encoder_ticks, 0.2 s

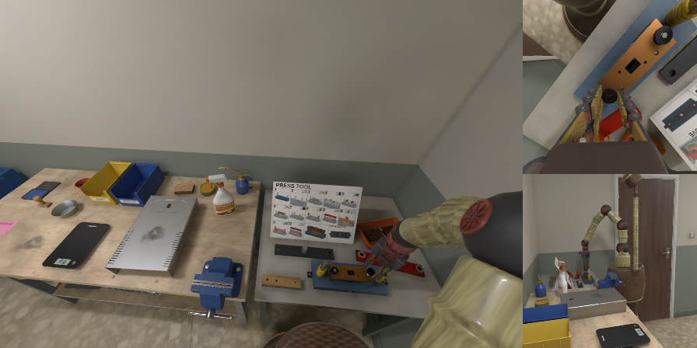R joints 35 -1 37 112 0 31 -167, 371 -240 955, 0 0 -100, 74 67 0, 27. Torso joints 255. Base. Camera 58 193 1753, 73 3 -68, 5 -100 0
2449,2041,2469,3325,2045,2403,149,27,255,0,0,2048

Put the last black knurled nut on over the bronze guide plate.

2448,2051,2480,3324,2041,2383,151,16,255,0,0,2048
